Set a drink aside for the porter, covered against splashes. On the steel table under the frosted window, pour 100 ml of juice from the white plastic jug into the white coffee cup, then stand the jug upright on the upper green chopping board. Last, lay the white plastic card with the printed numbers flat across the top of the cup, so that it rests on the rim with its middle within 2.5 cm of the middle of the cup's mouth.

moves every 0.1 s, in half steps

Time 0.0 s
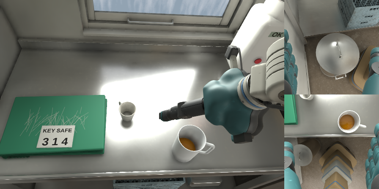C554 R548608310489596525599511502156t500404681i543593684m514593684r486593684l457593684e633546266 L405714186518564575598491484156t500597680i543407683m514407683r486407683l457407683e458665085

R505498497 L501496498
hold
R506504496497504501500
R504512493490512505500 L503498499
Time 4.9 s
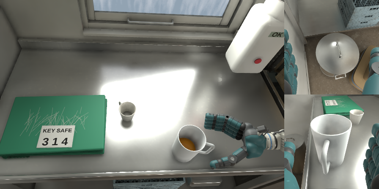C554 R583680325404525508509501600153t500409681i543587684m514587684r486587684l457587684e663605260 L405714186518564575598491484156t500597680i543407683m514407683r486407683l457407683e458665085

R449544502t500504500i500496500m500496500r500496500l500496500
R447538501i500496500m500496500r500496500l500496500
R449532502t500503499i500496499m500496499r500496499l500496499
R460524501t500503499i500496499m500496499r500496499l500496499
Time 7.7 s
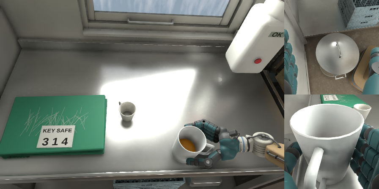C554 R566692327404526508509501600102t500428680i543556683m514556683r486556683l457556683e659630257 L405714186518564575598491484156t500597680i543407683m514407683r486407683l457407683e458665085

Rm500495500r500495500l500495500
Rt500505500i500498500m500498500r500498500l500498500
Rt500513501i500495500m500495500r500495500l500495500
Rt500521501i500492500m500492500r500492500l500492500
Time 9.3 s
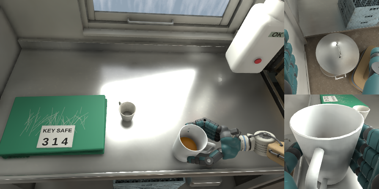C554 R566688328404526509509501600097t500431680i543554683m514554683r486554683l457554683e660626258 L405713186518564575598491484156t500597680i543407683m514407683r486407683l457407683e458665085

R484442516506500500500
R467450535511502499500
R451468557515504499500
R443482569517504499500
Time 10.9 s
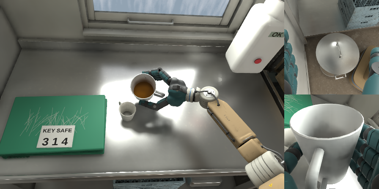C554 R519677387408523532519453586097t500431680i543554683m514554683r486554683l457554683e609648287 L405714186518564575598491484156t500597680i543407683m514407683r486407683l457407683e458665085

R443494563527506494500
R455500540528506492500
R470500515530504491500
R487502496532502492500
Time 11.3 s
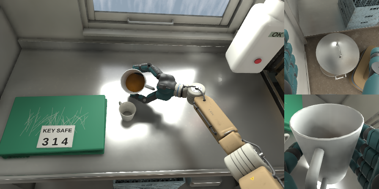C554 R510678396410520539518435573097t500431680i543554683m514554683r486554683l457554683e593646291 L405714186518564575598491484156t500597680i543407683m514407683r486407683l457407683e458665084

R494502485530502493500
R499502483525502494500
R499500485523500495500
R497500489518500496500
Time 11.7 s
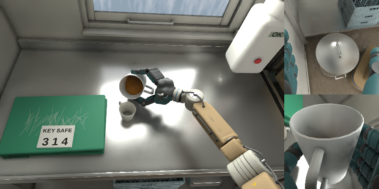C554 R509679393411516543515421560097t500431680i543554683m514554683r486554683l457554683e596651288 L405714186518564575598491484156t500597680i543407683m514407683r486407683l457407683e458665084

R497498489516500497500
R499496489514500496500
R499496489513500498500
R499494491513500498500
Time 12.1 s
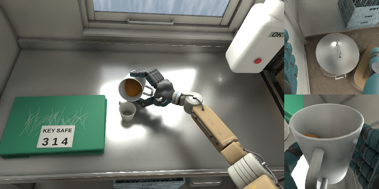C554 R509680392412514545513415551097t500431680i543554683m514554683r486554683l457554683e597653286 L405714186518564575598491484156t500597680i543407683m514407683r486407683l457407683e458665084

R499496491511500497500
hold
hold
hold
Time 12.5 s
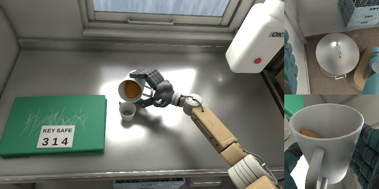C554 R509680392412513546512413548097t500431680i543554683m514554683r486554683l457554683e597654286 L405714186518564575598491484156t500597680i543407683m514407683r486407683l457407683e458665084

hold
hold
R500492494
hold
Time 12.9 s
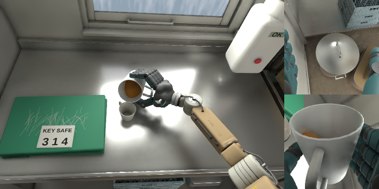C554 R508680391412513545512413548097t500431680i543554683m514554683r486554683l457554683e598654285 L405714186518564575598491484156t500597680i543407683m514407683r486407683l457407683e458665084

R502492494
hold
hold
hold
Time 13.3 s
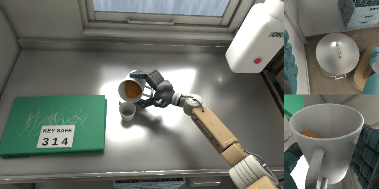C554 R509680391412513546512413548097t500431680i543554683m514554683r486554683l457554683e598654285 L405714186518564575598491484156t500597680i543407683m514407683r486407683l457407683e458665084

hold
hold
hold
hold
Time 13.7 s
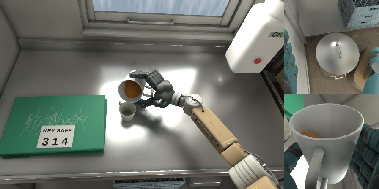C554 R509680391412513545512413548097t500431680i543554683m514554683r486554683l457554683e598654285 L405714186518564575598491484156t500597680i543407683m514407683r486407683l457407683e458665084

hold
hold
hold
hold
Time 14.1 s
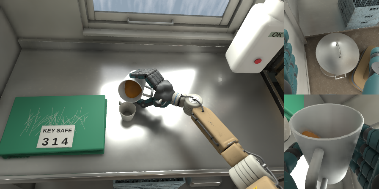C554 R509680391412513545512413548097t500431680i543554683m514554683r486554683l457554683e598654285 L405714186518564575598491484156t500597680i543407683m514407683r486407683l457407683e458665084

R499494496507500498500
R498494493511500497500
R497494491514500496500
R497492491514500496500
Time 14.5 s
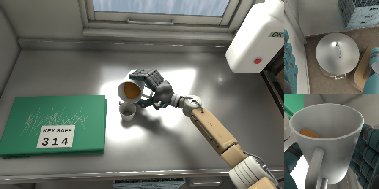C554 R508680391412511546510409541097t500431680i543554683m514554683r486554683l457554683e598655285 L405714186518564575598491484156t500597680i543407683m514407683r486407683l457407683e458665084

R496492492513500498500
R498494493511500497500
R498494493509500497500
R500494494507500498500
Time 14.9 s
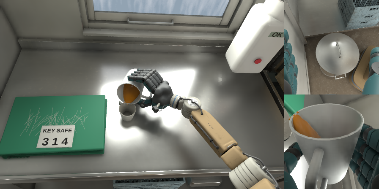C554 R507680390412510547508406534097t500431680i543554683m514554683r486554683l457554683e599656284 L405714186518564575598491484156t500597680i543407683m514407683r486407683l457407683e458665084

R500494494506500500500
R500492494
R500492494504500499500
R500492494505500497500
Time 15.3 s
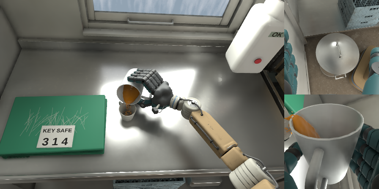C554 R507679390413508548508405531097t500431680i543554683m514554683r486554683l457554683e599656283 L405714186518564575598491484156t500597680i543407683m514407683r486407683l457407683e458665084

R500494494504500499500
R502492494506500500500
R502492494
R499492496504500499500
